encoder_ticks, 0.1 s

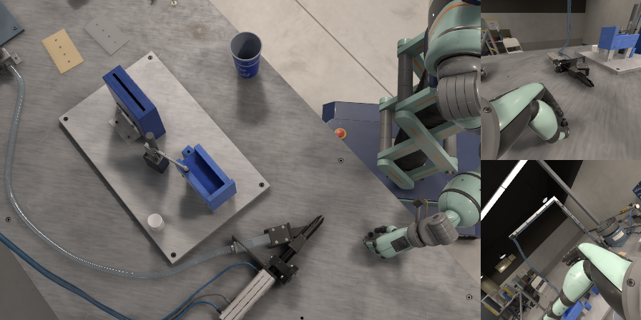R joints 60 46 -16 129 -101 57 -82, 456 -97 555, -1 99 -12, 100 2 9, 96, tips 15 -12 123, 21 106 124, 4 106 125, -13 107 122. L joints -32 -5 67 129 61 -74 0, 200 475 18, 34 -37 -86, -73 -69 0, 11, tips 15 -28 124, 15 -66 125, 6 -43 74, -10 -40 66. Torso joints 465. Camera 427 929 1829, 8 -33 -94, -99 -10 -5
2726,2573,1863,3512,903,2701,1110,96,15,-12,123,21,106,124,4,106,125,-13,107,122,1688,1987,2815,3514,2745,1203,2046,11,15,-28,124,15,-66,125,6,-43,74,-10,-40,66,465

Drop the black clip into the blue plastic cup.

2724,2573,1863,3513,903,2700,1110,96,15,-12,123,21,106,124,4,106,125,-13,107,122,1682,1990,2807,3516,2744,1211,2052,11,15,-28,124,15,-66,126,6,-44,74,-10,-40,66,466
